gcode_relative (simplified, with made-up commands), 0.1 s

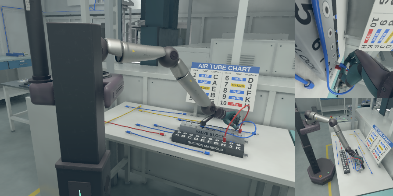R 352 -715 69, -29 -79 -55, 94 -34 0, 0, tips 19 35 106, 19 57 107, 6 45 62, -10 43 56, -22 42 51. Base. Camera -753 -289 554, 95 8 -29, 9 -100 2

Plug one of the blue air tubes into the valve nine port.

G91 G1 X1.0 Y0.6 Z-1.6 A0.0 B0.0 C0.0 S0.2
